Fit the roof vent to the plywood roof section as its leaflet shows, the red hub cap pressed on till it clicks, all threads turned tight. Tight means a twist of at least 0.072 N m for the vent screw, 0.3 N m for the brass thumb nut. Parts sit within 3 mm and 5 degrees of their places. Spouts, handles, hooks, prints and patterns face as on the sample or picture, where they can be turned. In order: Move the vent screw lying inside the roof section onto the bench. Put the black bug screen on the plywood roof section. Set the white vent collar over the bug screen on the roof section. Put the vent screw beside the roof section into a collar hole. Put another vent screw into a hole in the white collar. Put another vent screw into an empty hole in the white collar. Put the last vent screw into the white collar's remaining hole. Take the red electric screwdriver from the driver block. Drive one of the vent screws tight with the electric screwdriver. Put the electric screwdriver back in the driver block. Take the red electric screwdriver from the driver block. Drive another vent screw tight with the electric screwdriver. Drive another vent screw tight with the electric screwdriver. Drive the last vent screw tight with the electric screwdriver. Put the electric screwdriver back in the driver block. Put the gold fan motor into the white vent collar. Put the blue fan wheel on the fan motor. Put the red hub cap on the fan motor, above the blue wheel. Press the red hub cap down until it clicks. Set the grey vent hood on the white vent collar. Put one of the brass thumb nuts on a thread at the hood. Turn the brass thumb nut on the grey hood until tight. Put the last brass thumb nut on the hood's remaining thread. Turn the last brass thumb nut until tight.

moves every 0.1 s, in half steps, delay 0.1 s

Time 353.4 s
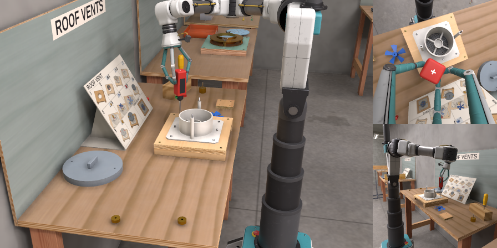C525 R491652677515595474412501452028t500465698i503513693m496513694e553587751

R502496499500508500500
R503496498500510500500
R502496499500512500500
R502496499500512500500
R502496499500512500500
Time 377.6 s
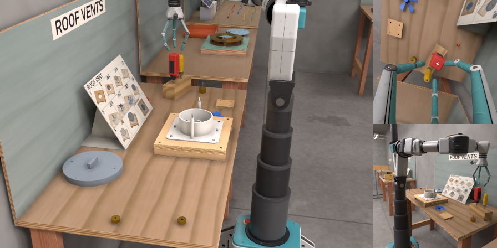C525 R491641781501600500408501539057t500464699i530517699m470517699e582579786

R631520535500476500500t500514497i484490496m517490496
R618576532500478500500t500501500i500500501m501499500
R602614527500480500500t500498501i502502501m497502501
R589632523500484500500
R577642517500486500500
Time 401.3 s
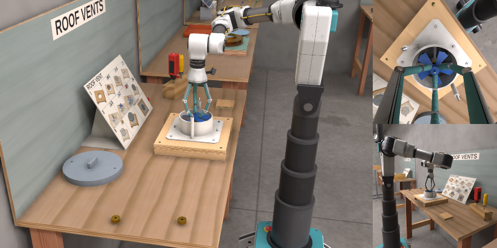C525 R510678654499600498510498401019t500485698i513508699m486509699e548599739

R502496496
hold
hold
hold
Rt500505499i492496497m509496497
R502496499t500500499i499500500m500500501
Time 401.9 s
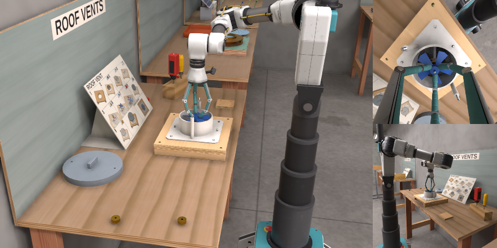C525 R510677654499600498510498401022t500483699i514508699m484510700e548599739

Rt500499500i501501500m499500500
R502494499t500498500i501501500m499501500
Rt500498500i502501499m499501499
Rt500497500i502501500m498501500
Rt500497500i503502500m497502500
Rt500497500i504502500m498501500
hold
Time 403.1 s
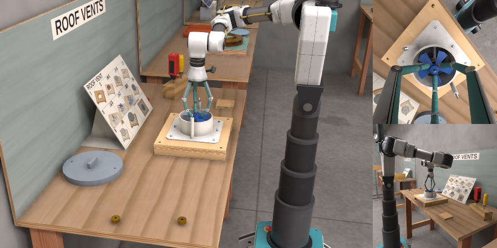C525 R510675654499600498510498401033t500477699i520512699m480512699e548597739

R503426498504500499500e488450501
R502436496e489456498
R502456496e492472496
R502474496502500499500e498488501
hold
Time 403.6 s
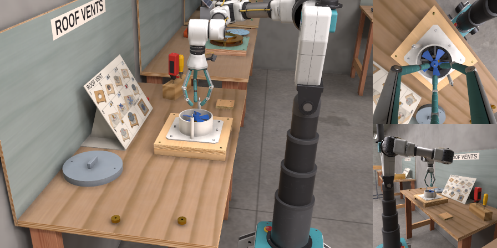C525 R510663654499600500510500400033t500477699i520512699m480512699e546590738

hold
hold
hold
B504498500
B514493499
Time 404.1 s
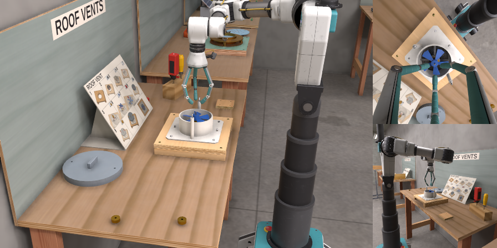C525 R510662654500600500510500400033t500477699i520512699m480512699e545590739

B528486499
R496502505 B540479498
B546476498
B546476498
B540479498
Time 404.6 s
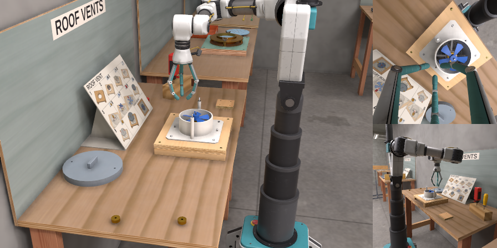C525 R492662670500600500509500400033t500477699i520512699m480512699e529590754

B530485498
B515493499
hold
hold
hold
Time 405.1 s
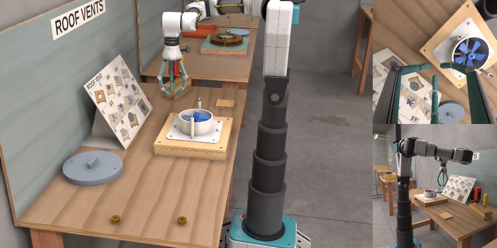C525 R486662677500600500509500400033t500477699i520512699m480512699e521590760

hold
hold
hold
hold
hold
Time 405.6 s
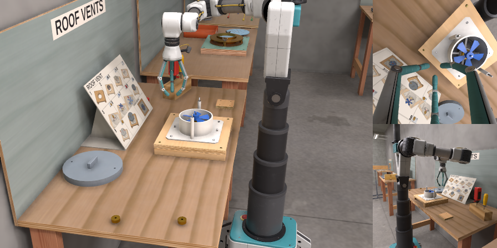C525 R486662676500600500509500400033t500477699i520512699m480512699e522590760

hold
hold
R499504518500506500500
R496514545500512500500
R492526583500520500500
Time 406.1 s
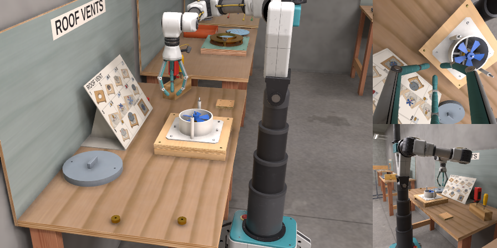C525 R486663679500600500506500400033t500477699i520512699m480512699e524590762

R487536614500526500500
R484542636500532500500
R481546646500536500500
R476548649501538502500
R468550648501538502500e576504553
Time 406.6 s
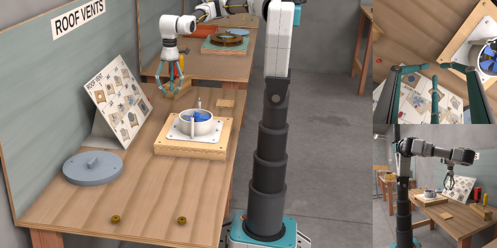C525 R482670702500600499487499401033t500477699i520512699m480512699e536592773

R458550645503538500500
R446548642503538500500
R434548636503538500500
R426548632501538502500
R418548628501536502500
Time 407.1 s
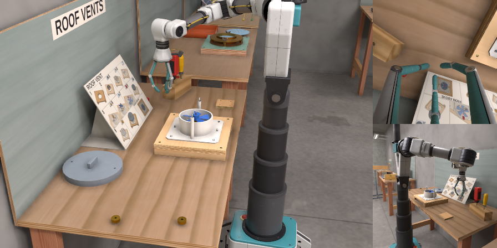C525 R471682734500600500459500409033t500477699i520512699m480512699e548594781

R414548623501536502500
R418544611501532502500e468512477
R426536595501530502500
R442526573501522502500
R461518551501516502500
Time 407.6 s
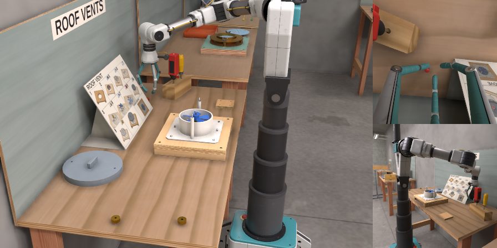C525 R456690755501600499441500419033t500477699i520512699m480512699e543597777

R479510528501510502500
hold
R497498502
hold
hold
hold
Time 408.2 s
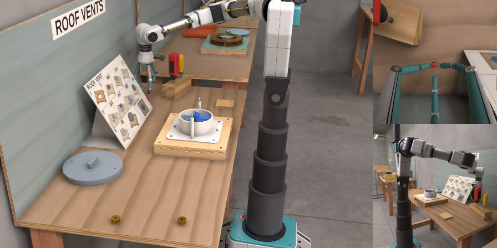C525 R451693760500600500437500423033t500477699i520512699m480512699e540598775

hold
hold
R503496500
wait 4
R502514499
R502530499
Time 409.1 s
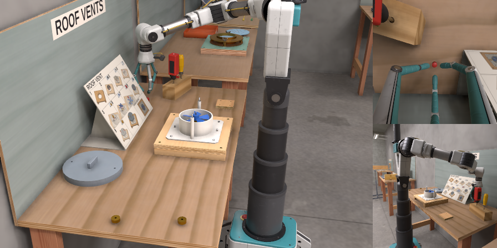C525 R451693760500600500437500423033t500477699i520512699m480512699e540598775

R502546499503500500500
R500552497
R500546497
R500536497
R503522498500500500500
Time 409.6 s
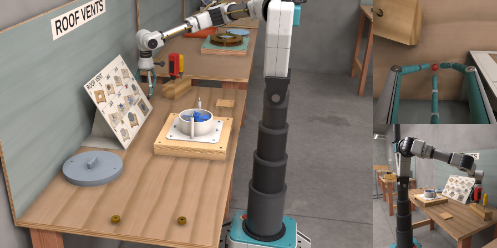C525 R451702761500600501437500423033t500477699i520512699m480512699e539603772

hold
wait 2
R500496497
hold
Rt500503500i497498500m504498500
hold
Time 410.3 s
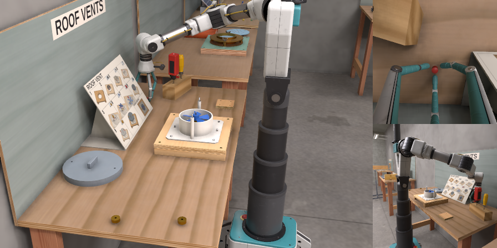C525 R451704761500600500437500423032t500478699i519511699m481511699e539603772

Rt500503500i497498500m504498500
Rt500503500i497498500m504498500
Rt500503500i497498500m504498500
Rt500503500i497498500m504498500
Rt500503500i497498500m503497500
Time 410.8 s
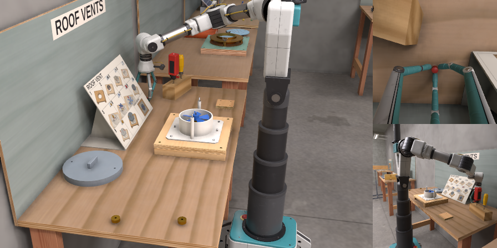C525 R451704761500600500437500423019t500483699i514508699m488508699e539603772

Rt500503500i497498500m503497500
Rt500503500i496498500m504498500
Rt500501500i498499499m502499499
Rt500506498i492495497m509495496
Rt500511496i485492494m515491493
